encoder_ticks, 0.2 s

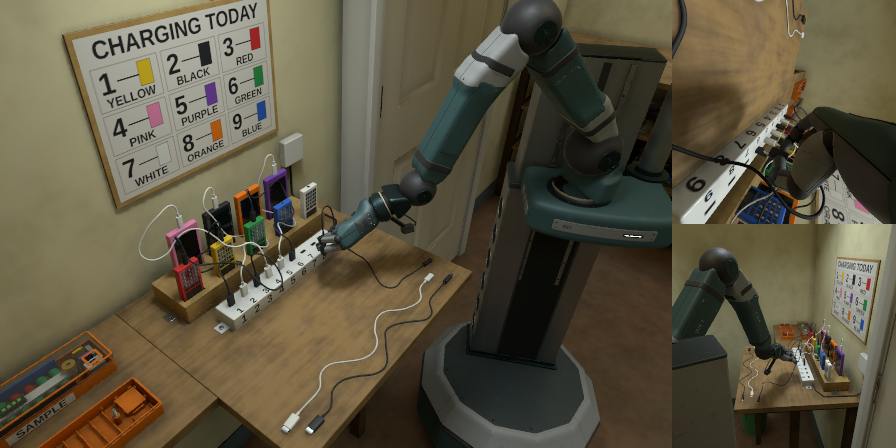R joints 64 33 123 -41 -71, 294 -547 91, -23 -82 -52, 97 -26 -2, 4, tips 18 32 108, 19 57 110, 6 45 64. Torso joints 594. Base. Camera 1117 -324 749, -79 -18 -59, -23 97 0
2778,2421,3450,1583,1240,4,18,32,108,19,57,110,6,45,64,594,0,0,2048

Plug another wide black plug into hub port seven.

2801,2443,3395,1616,1241,0,19,35,105,20,48,105,6,45,64,594,0,0,2048
